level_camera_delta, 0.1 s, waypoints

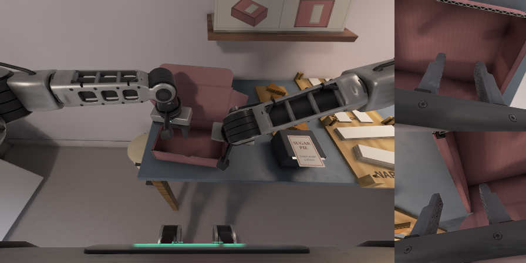R 104 412 284, 8 87 48, -99 0 16, 53. L -66 413 299, 7 100 7, -98 5 22, 42. Base. Head 0 53. Camera 489, 0 80 60, 100 0 0

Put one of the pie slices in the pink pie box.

R558468500484524509500 L470469509513532486500 B500500500 E502500
